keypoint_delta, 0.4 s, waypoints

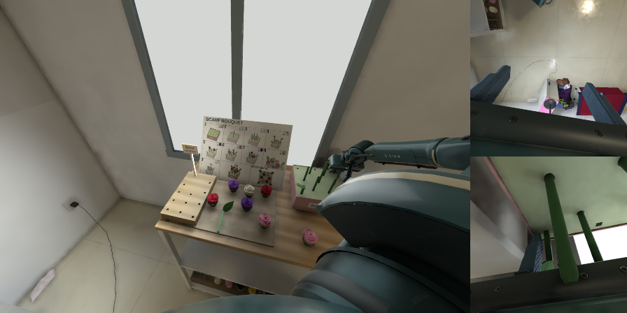R 448 501 557, 9 86 50, -98 0 19, 20. L -413 236 -89, 1 100 0, -44 1 -90, 110. Base. Head -36 37. Camera 595, 0 60 80, 100 0 0

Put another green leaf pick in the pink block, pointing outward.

R500480490504500499496500501 L500500501 B500500500
